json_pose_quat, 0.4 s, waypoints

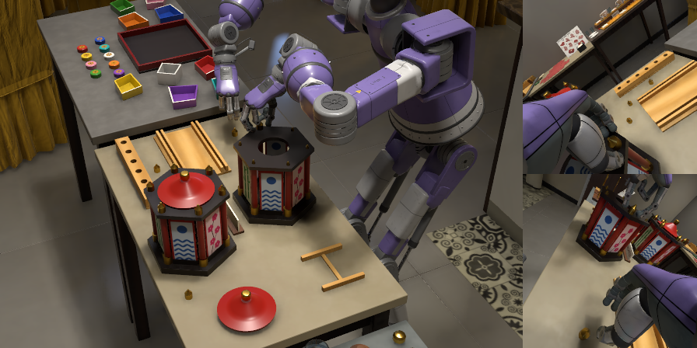R 400 -257 49, 0 0 -100, 33 94 0, 31, tips 15 24 124, 24 70 126, 6 70 126, -10 40 66. L 414 -17 157, 0 0 -100, -100 -1 0, 31, tips 15 -24 125, 24 -70 126, 7 -70 126, -10 -40 63. Base. Camera 1036 1502 1270, -30 -73 -61, -92 39 -2
{"right": {"position": [0.400, -0.257, 0.049], "rotation": [0.001, -0.169, -0.986, -0.001], "gripper": 0.031, "thumb": [0.015, 0.024, 0.124], "index": [0.024, 0.070, 0.126], "middle": [0.006, 0.070, 0.126], "ring": [-0.010, 0.040, 0.066]}, "left": {"position": [0.414, -0.017, 0.157], "rotation": [0.001, -0.710, 0.704, 0.001], "gripper": 0.031, "thumb": [0.015, -0.024, 0.125], "index": [0.024, -0.070, 0.126], "middle": [0.007, -0.070, 0.126], "ring": [-0.010, -0.040, 0.063]}, "base": [0.000, 0.000, 0.000]}

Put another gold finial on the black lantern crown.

{"right": {"position": [0.394, -0.262, 0.010], "rotation": [-0.001, -0.170, -0.986, -0.001], "gripper": 0.032}, "left": {"position": [0.414, -0.017, 0.158], "gripper": 0.032, "thumb": [0.015, -0.023, 0.125], "index": [0.024, -0.070, 0.125], "ring": [-0.010, -0.040, 0.065]}}
